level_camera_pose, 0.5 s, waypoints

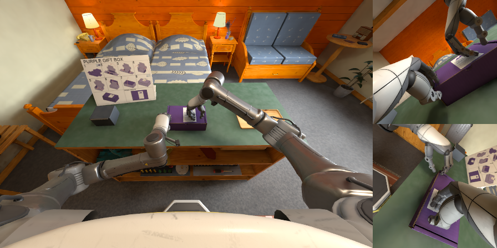R 63 540 470, 23 97 -2, -97 23 10, 23, tips 15 31 134, 25 70 135, 7 70 136, -11 70 131. L -104 552 433, 0 86 52, -1 52 -86, 22, tips 15 -32 134, 25 -70 135, 7 -70 135, -11 -70 132. Base. Head 0 52. Camera 632, 0 79 61, 100 0 0
R516635368523597498403523510023t500500500i500500500m500500500r500500500 L474638358500586552499552414022t500500500i500500500m500500500r500500500 B500500500 E500500

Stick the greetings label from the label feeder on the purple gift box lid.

R521625367524597498403524509050t497486500i499515500m499515500r500514500 L470630359500586550499550414050t497514500i500485500m500483501r500485500 B499500500
